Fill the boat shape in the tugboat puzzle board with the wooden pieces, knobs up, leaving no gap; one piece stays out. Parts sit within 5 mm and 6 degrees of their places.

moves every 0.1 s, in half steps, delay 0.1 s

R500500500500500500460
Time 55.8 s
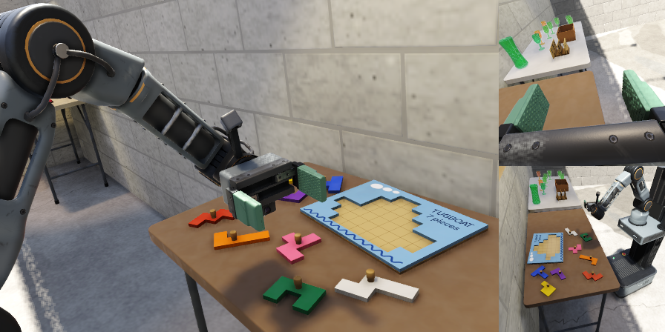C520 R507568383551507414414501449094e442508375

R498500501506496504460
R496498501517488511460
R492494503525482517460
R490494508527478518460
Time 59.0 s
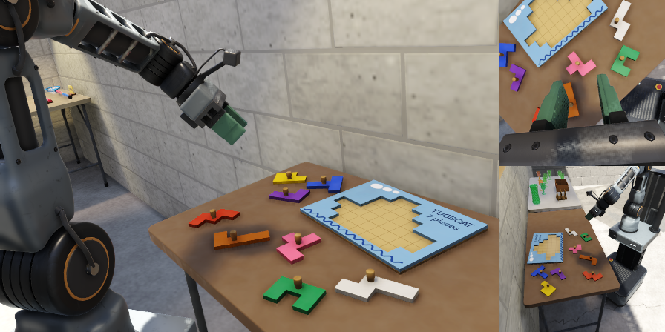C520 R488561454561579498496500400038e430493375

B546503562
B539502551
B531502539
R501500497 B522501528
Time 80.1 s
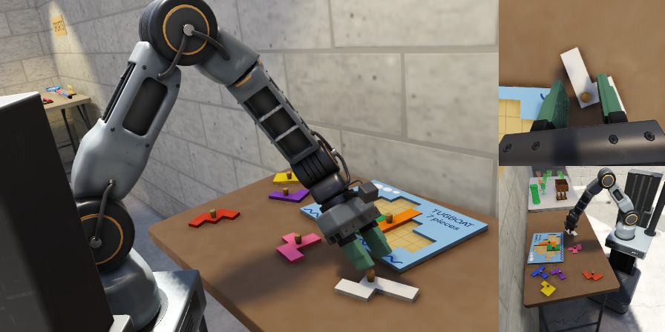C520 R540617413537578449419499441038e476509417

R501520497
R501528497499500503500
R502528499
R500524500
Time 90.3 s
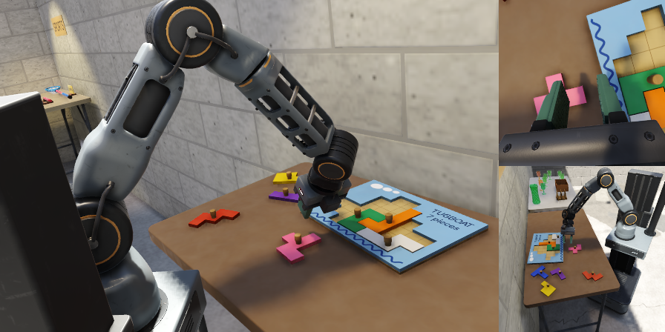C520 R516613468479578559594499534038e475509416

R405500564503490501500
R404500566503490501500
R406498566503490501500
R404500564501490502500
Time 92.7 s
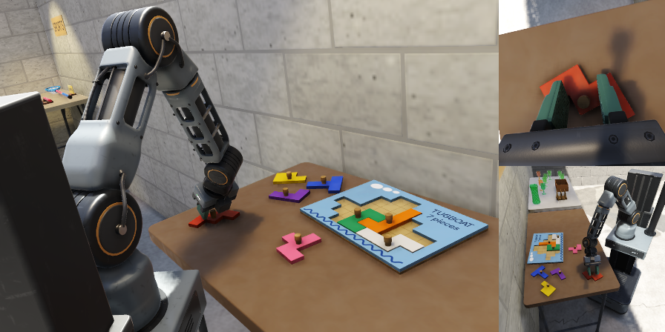C520 R459624505466577554584499554038e456511441

hold
R500500500500500500462
hold
hold
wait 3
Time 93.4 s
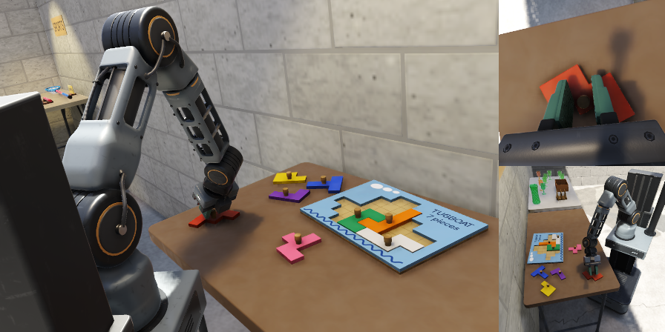C520 R459624505466577554584499554017e456511441

hold
hold
hold
hold
R500484500
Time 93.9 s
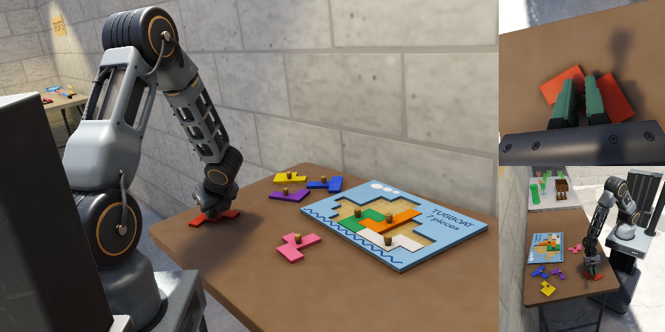C520 R459624505466577554584499554013e456511441

R502466499500502500500
R510454499500512500500
R520452497498524501500
R534460495498534501500
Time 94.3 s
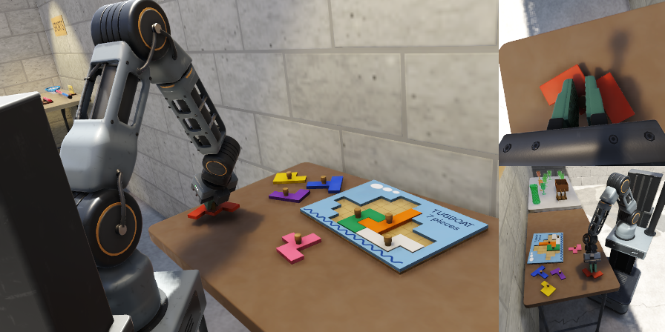C520 R461617505469577556587499549013e454508437

R546468493498538501500
R556480491496540499500
R562490490496540499500
R564496489496540499500
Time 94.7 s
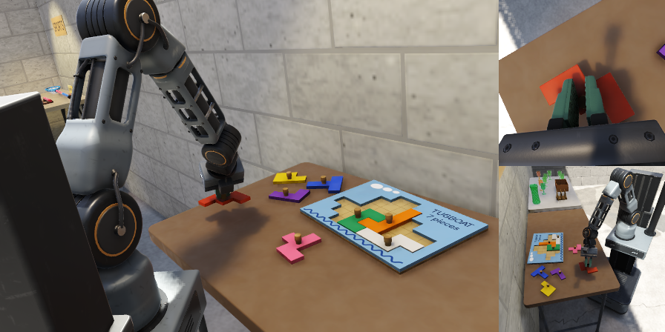C520 R472611503487579560598500520013e452503430

R566498488496540499500
R564498489496540499500
R564500489494540500500
R564500489494540502500
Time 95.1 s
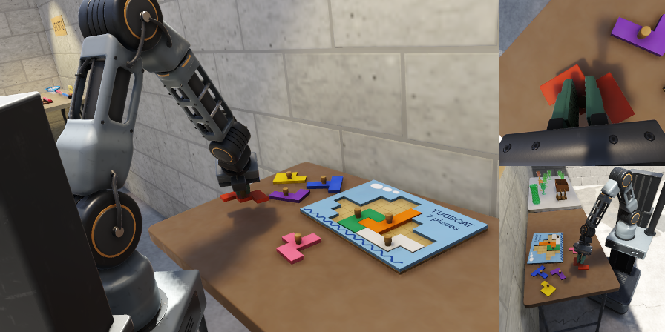C520 R486611501505581559600501491013e454503429

R566498488496540501500
R565498486497540499500
R565498486497540499500
R563498487497540499500
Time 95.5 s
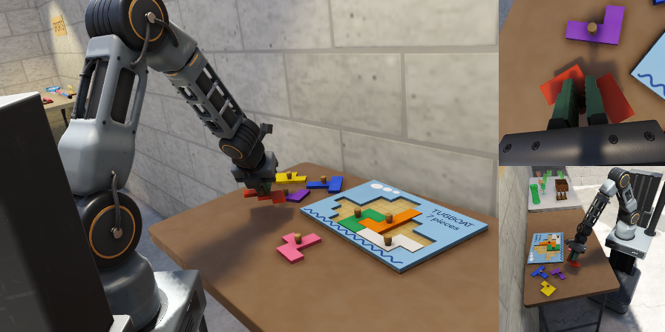C520 R498611499519582554594501466013e456504429

R563500487497540499500
R564500484499540498500
R562500483501540497500
R560498484503540495500
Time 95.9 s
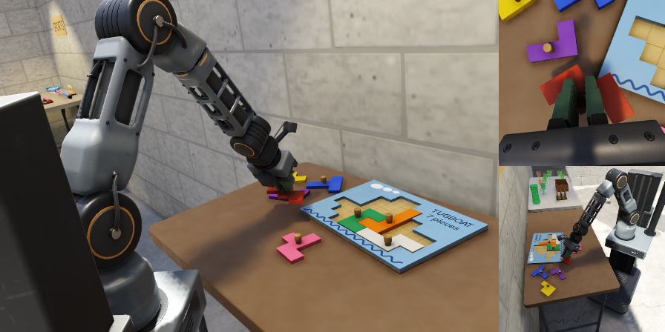C520 R512611496534582546580500440013e458505430

R560500484503540495500
R562500483503540495500
R561500481504540494500
R559500482504540494500
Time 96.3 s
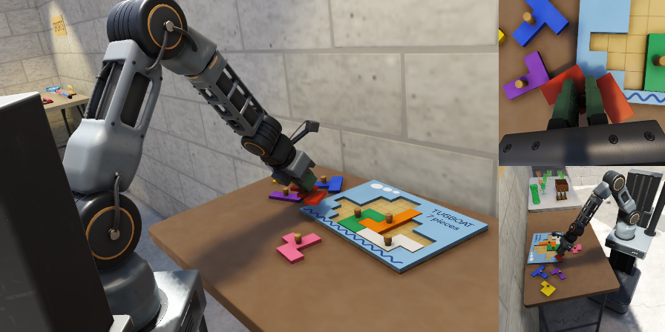C520 R525611493549580535559499419013e462508431

R559500482503538495500
R556498485501538496500
R549498488501540496500
R540502488501540497500
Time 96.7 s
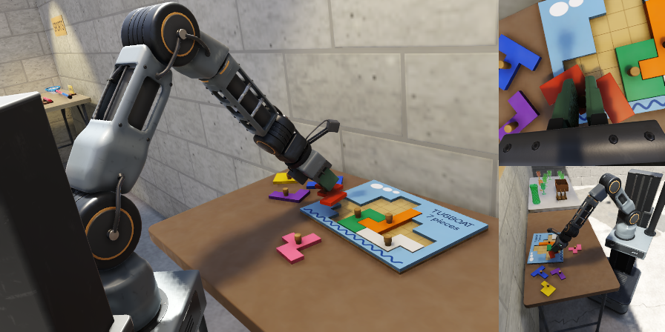C520 R537611489560578520534499406013e466511434

R530508490501538497500
R518520492500530500500
R509528497500518500500
R504530499500508500500
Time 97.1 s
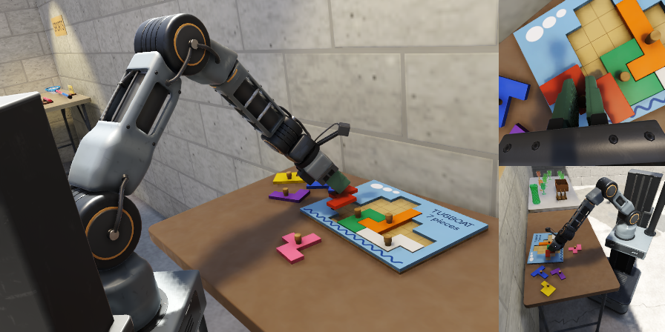C520 R542615488563577505509499400013e470517439

R502528499
R501516502
R500506500
hold
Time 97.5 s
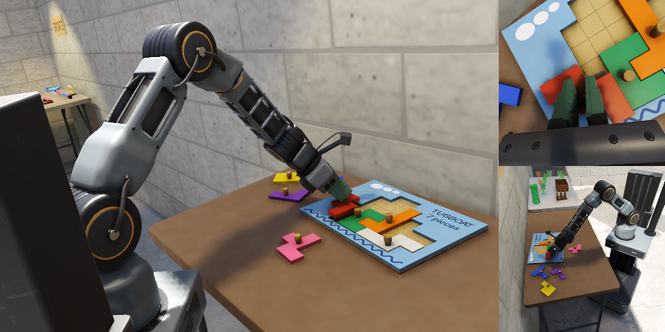C520 R543619488564577504508499400013e471519441

hold
hold
R500504500
R499506498
R501508497
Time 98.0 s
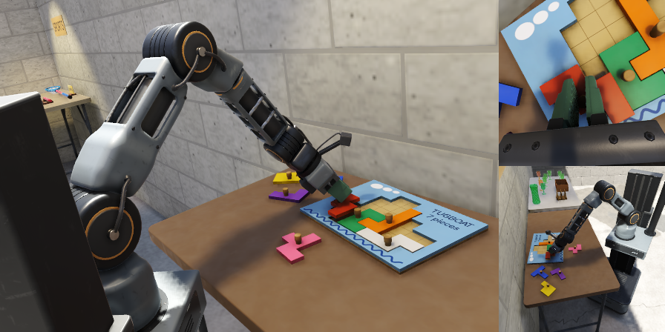C520 R543619487563577504508499400013e471519441

R502508499
R500510500
R498510501
R500508500
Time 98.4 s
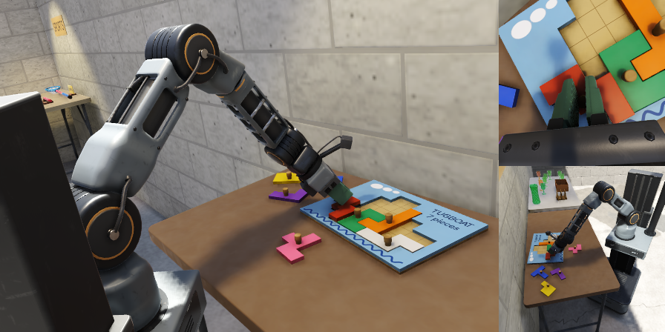C520 R543621487564577504508499400013e472520441

R500508500
R500506500
R500506500
hold
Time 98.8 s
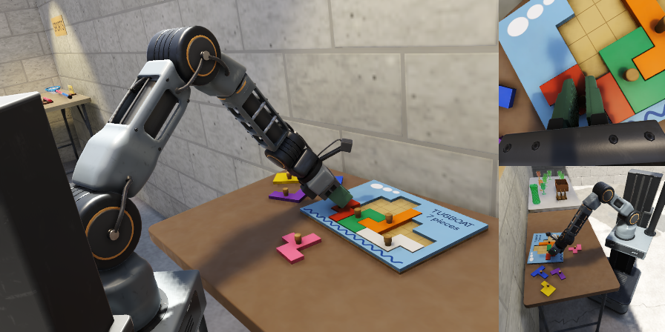C520 R543623487564577504508499400013e472521442

hold
hold
R500500500498500501525
hold
hold
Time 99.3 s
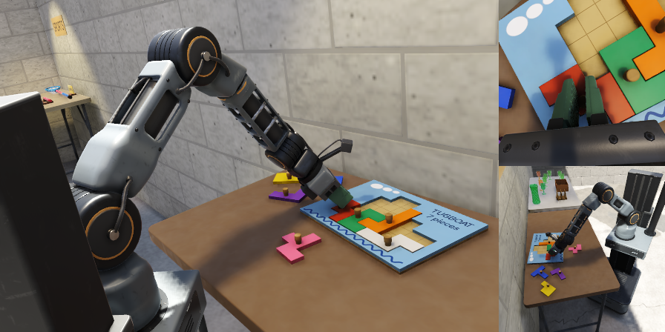C520 R543623487563577504508499400013e472521442

hold
hold
hold
hold
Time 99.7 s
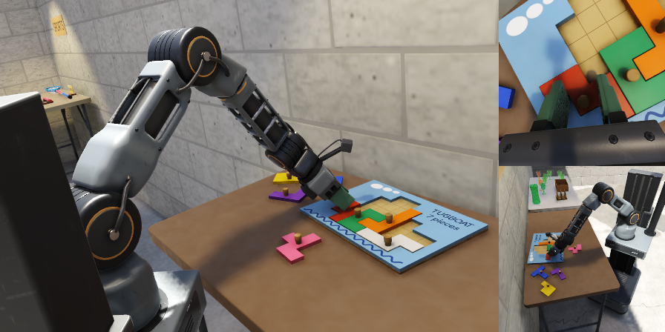C520 R543623487563577504508498400038e472521442

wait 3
R500488500
R498474501
R489464512502498499500
R477464527502494499500
R460470545499490498500
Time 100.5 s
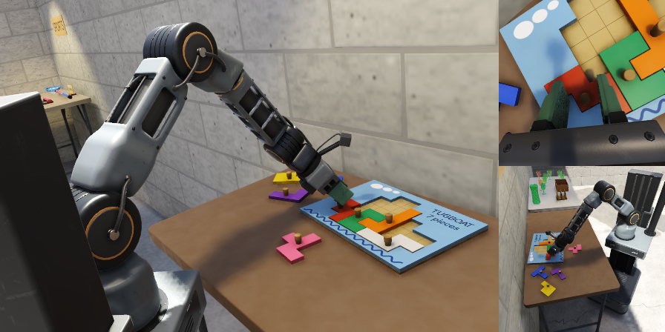C520 R541618489563577505509499400038e469518441

R445476561499488498500
R434486573501488497500
R430492581501486497500
R431502578502486499500
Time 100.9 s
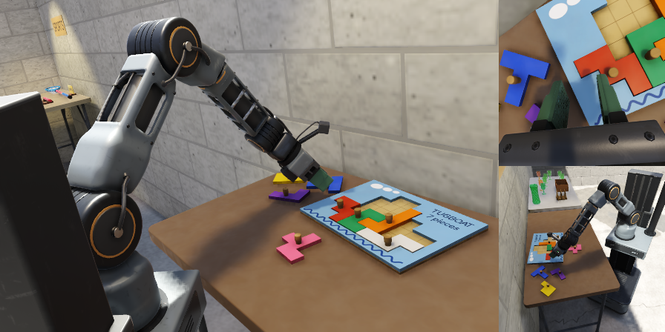C520 R529613502564576511517499401038e462517445

R436506572500488500500
R445512561500488500500
R456516551499488498500
R470514536502492499500
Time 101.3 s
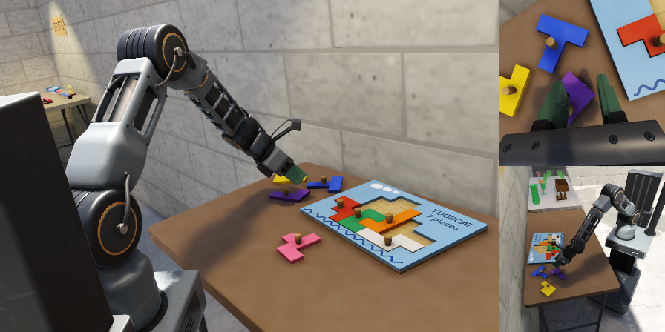C520 R517615515563576516525499403038e458519450

R480512522502494499500
R491506510
hold
hold
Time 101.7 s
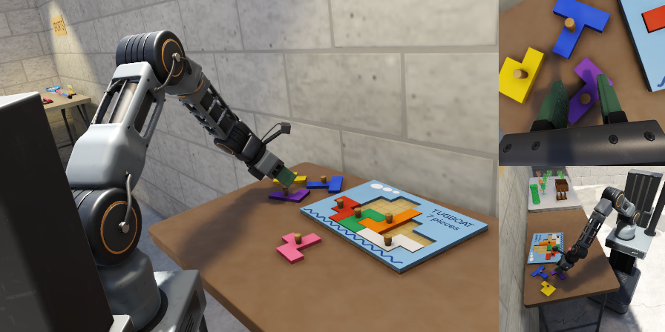C520 R512617520563575519530499405038e456521452

R503510501
R503520501498500501500
R503530501
R500528500
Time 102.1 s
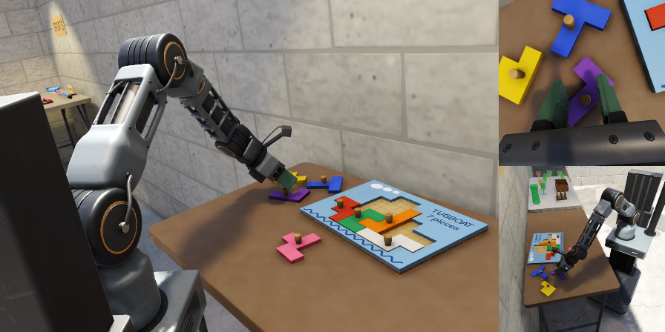C520 R513620520563575519530499405038e456523453

R500524500
R500516500
R500508500
hold
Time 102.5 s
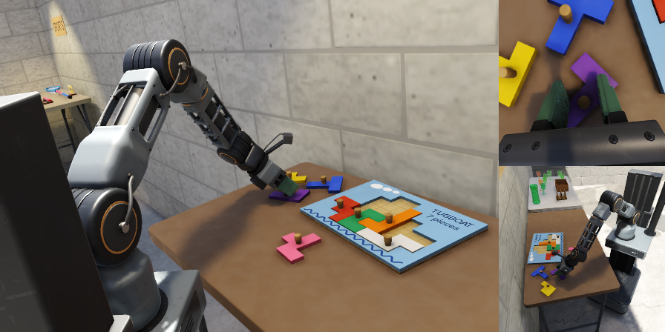C520 R513624520563575519530499405038e457525455

hold
hold
R500500500500500500462
hold
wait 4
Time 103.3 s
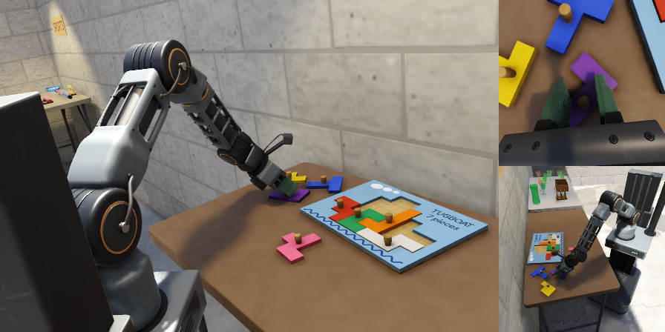C520 R513624520563575519530499405028e457526456

hold
hold
hold
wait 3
R500484500
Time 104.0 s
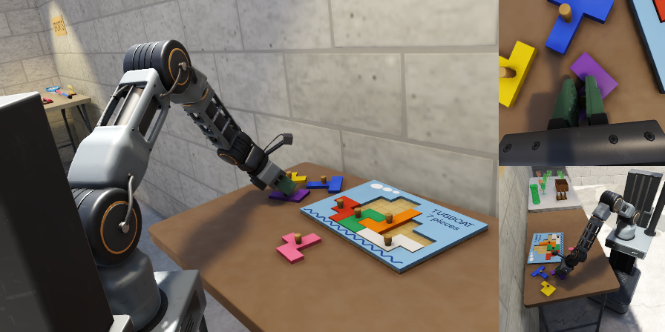C520 R513624520563575519530499405013e457526456

R501466497500498500500
R511452490500490500500
R526452483500480500500
R547458469500472500500
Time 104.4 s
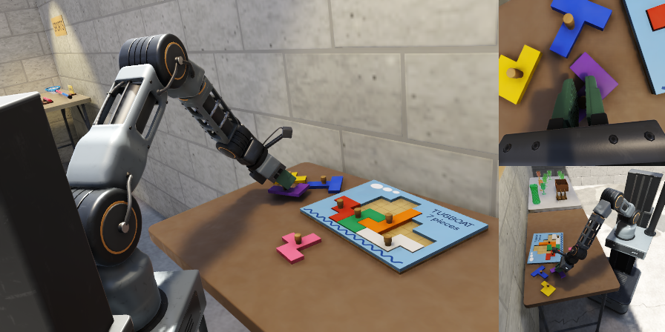C520 R513619519562575521533499405013e457522452

R564468457500466500500
R575480447500464500500
R582488443500462500500
R585494439500462500500
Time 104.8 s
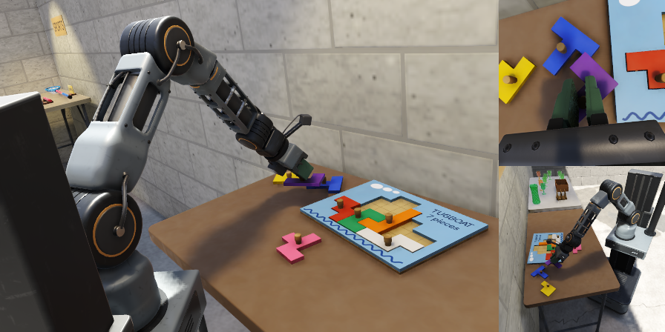C520 R528611510554576536556499417013e466515440

R587496439502462499500
R587498439502462499500
R585500439500462500500
R583500440500462500500
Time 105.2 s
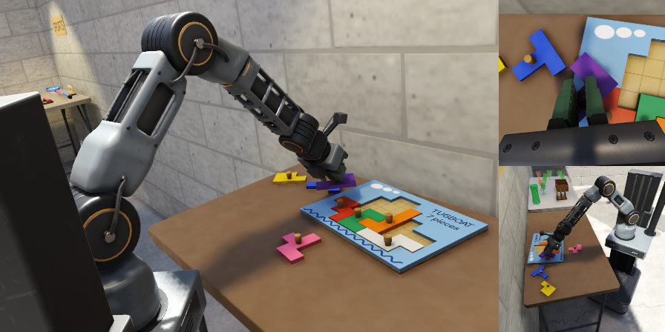C520 R547611498542575551577499437013e477517431

R583500440499460498500
R578500444499462498500
R569500449500464500500
R554504459500466500500
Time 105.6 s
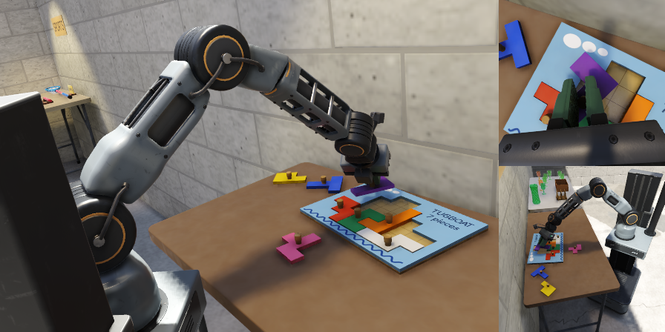C520 R564611486527575560592499461013e489525424

R540510469499468498500
R525520481500476500500
R514528491500486500500
R505530496500494500500
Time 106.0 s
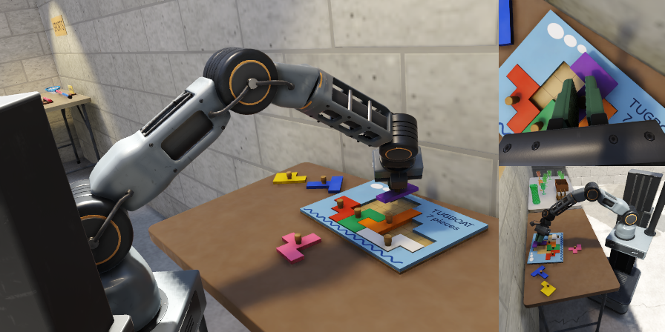C520 R571613480515575564598499479013e495532421

R500526500
R500516500
hold
hold
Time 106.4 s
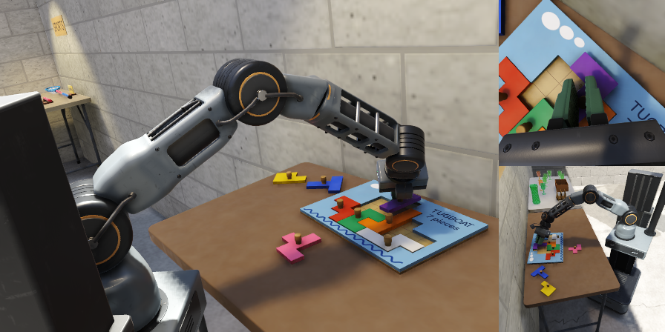C520 R572619480513575565598499482013e498536421

hold
R499502503
R501506502
R501510502
R500510500
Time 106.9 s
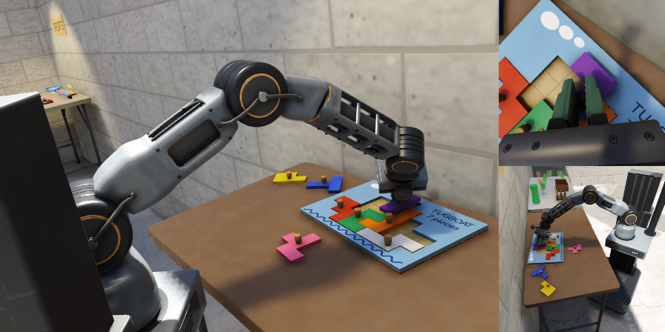C520 R572620480513575565598499482013e498537422

R500508500
R500506500
R500508500
R500508500
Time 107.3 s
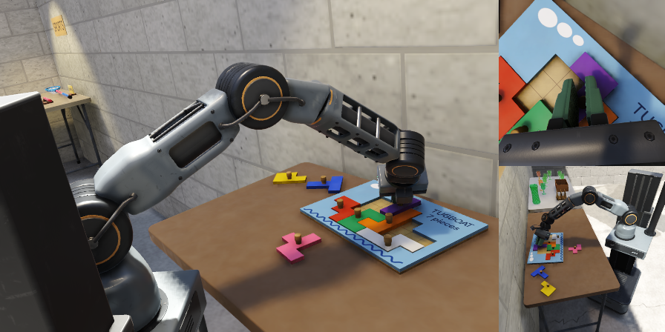C520 R572622480513575565598499482013e498538422

R500508500
R500506500
R500506500
hold
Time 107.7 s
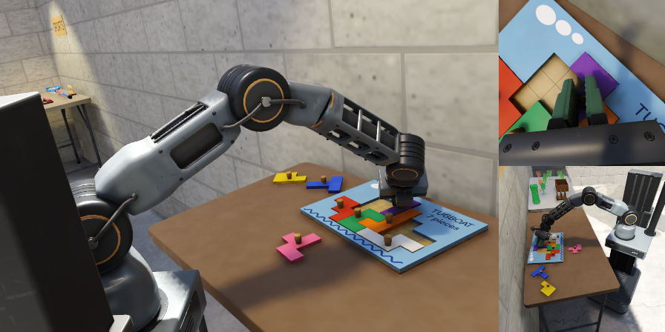C520 R572623480513575565598499482013e499539422

hold
R500500500500500500525
hold
hold
hold
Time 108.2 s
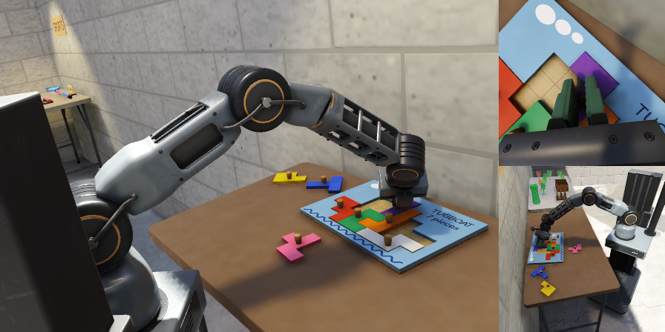C520 R572623480513575565598499482017e499539422

hold
hold
hold
hold
R500488500
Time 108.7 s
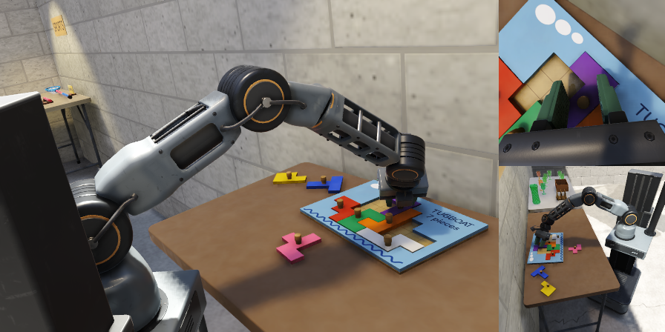C520 R572623480513575565598499482038e499539422

R497474503
R488464515500494500500
R473464532500488500500
R453470556498484501500
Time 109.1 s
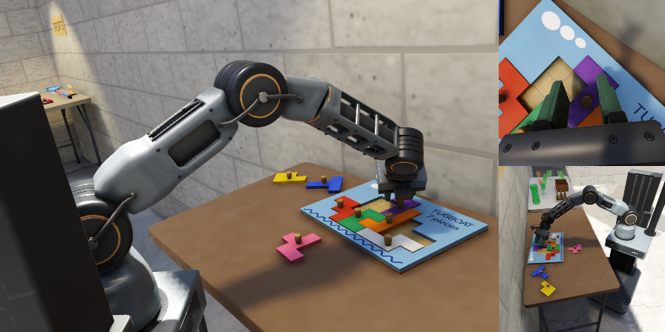C520 R571618481512575565599499483038e497536422

R436476579497480499500
R427486590498476501500
R426494593501476502500
R427496590503478501500
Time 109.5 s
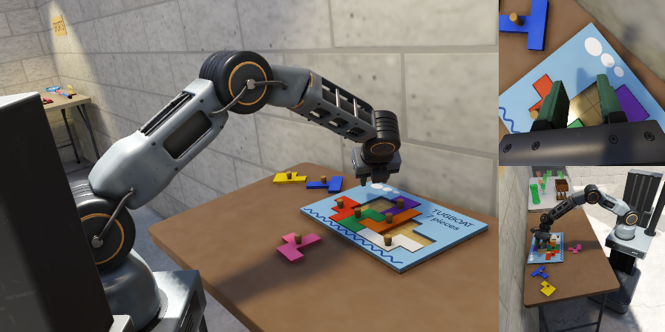C520 R557613498501576565600499499038e491532431

R426498593503478501500
R426498593503476501500
R427500590503476501500
R425500591503476501500
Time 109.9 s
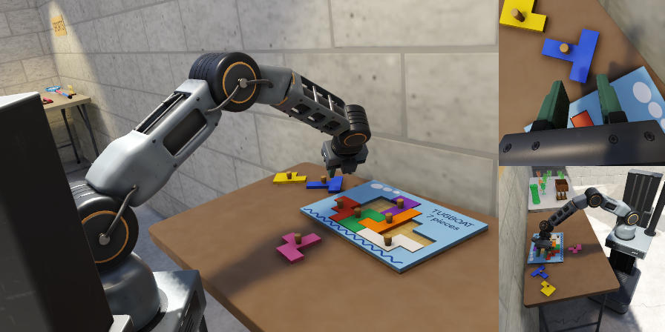C520 R541613517490575565599500516038e486534440

R426502593503478501500
R427502590503478501500
R428506588503478501500
R431510583502478499500
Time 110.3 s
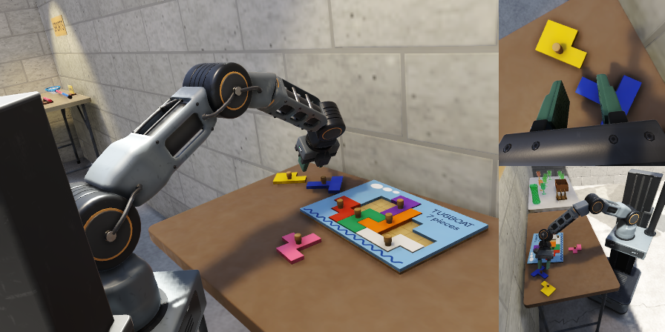C520 R527613534480574564595500530038e483539447

R440514573501480497500
R457514553499484498500
R476514529499490498500
R491508511
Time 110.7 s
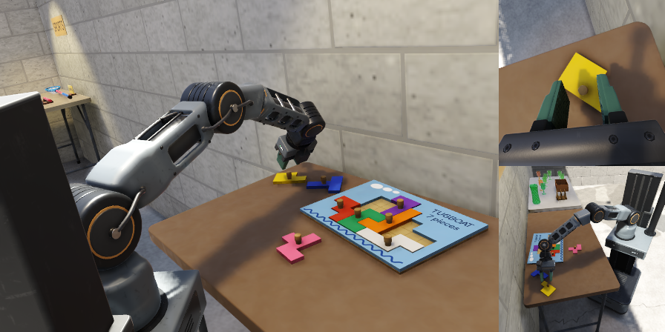C520 R514616549471574561590499543038e479548456

R499502503500498500500
hold
hold
R501508502
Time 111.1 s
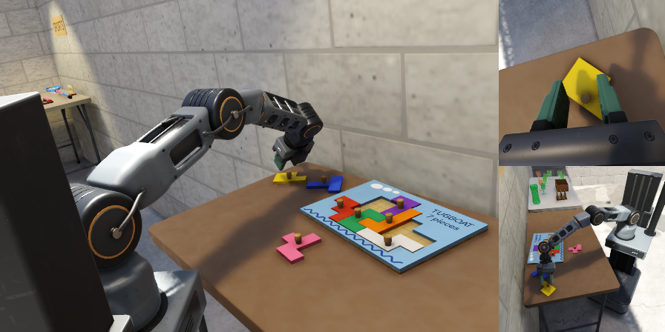C520 R512617550470574560589499546038e479551457

R499520503
R499528503
R500528500
R500524500
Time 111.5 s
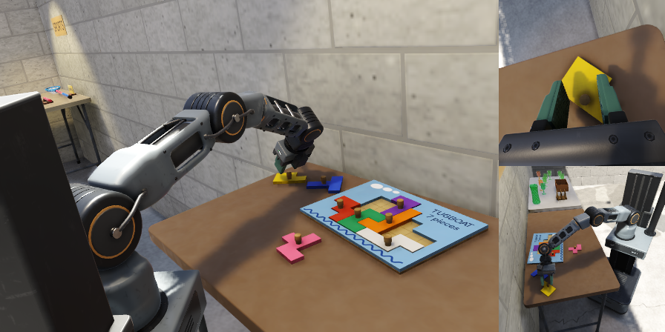C520 R512621550470574560589499546038e479554458

R501516502
R500508500
hold
R500500500
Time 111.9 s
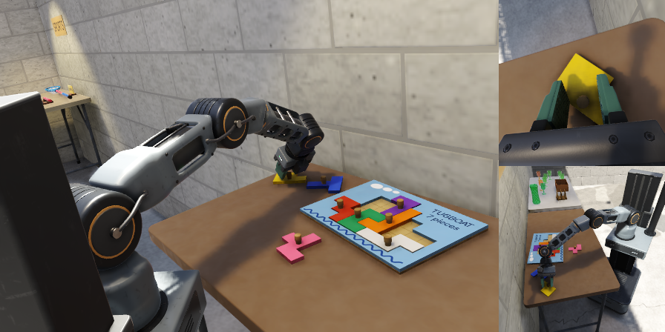C520 R512624550470574560589499546038e479555458

hold
hold
R500500500500500500462
hold
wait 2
